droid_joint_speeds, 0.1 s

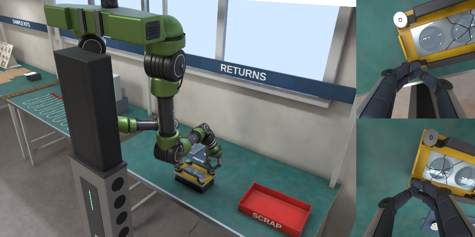R joints -12 -4 88 -40 -78 -94, 442 -214 885, 0 1 -100, -38 93 1, 0, tips 0 -2 143, 12 3 145, -12 1 145. L joints -35 -3 86 39 -76 97, 344 -46 885, 0 1 -100, -35 -94 -1, 0, tips 0 2 144, 12 -1 145, -12 -3 145. Torso joints 819. Base. Camera -676 -916 1862, 68 58 -45, 65 -76 0

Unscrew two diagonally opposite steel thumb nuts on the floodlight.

[0.26, -0.25, 0.29, 0.84, 1.06, -2.03, 1.00, 0.000, 0.000, 0.000, 0.000, 0.000, 0.000, 0.000, 0.000, 0.000, -0.27, -0.23, 0.28, -0.99, 0.99, 2.15, 1.00, 0.000, 0.000, 0.000, 0.000, 0.000, 0.000, 0.000, 0.000, 0.000, 0.000, 0.000, 0.000, 0.00]
